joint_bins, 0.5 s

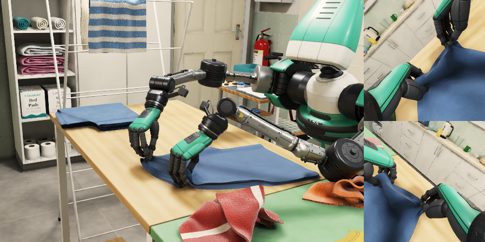R joints 117 29 -97 63 99 -52 19, 742 -95 39, -6 21 -97, 95 31 1, 0, tips 19 52 120, 25 60 127, 4 52 123, -12 51 122, -28 53 109. L joints 87 16 -48 74 41 -83 30, 711 51 19, -2 -3 -100, -98 19 2, 3, tips 19 -44 121, 21 -64 126, 4 -61 125, -13 -56 122, -28 -58 109. Torso joints 104. Base. Camera 1226 901 478, -49 -82 -29, -87 50 3

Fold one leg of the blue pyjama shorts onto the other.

145 131 118 141 126 125 140 0 128 128 128 128 128 128 128 128 128 128 128 128 128 128 128 132 131 134 137 134 122 125 0 128 126 128 128 129 128 128 129 128 128 129 127 128 129 128 128 128 128 128
